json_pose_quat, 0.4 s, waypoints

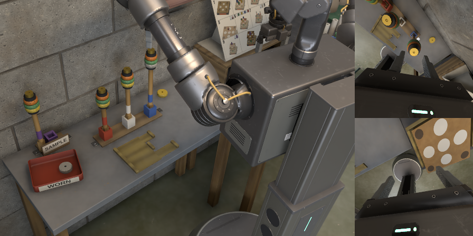R 357 -199 1046, 0 0 -100, 0 -100 0, 110. L 551 204 1087, 1 0 -100, 71 -71 0, 46. Base. Camera -554 767 1850, 62 -39 -68, -49 -87 6
{"right": {"position": [0.357, -0.199, 1.046], "rotation": [0.000, 1.000, 0.000, 0.000], "gripper": 0.110}, "left": {"position": [0.551, 0.204, 1.087], "rotation": [0.000, 0.924, 0.383, 0.003], "gripper": 0.046}, "base": [0.000, 0.000, 0.000]}

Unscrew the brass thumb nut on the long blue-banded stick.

{"right": {"position": [0.358, -0.199, 1.046]}, "left": {"position": [0.551, 0.204, 1.053], "rotation": [0.000, 0.988, 0.157, 0.002]}}
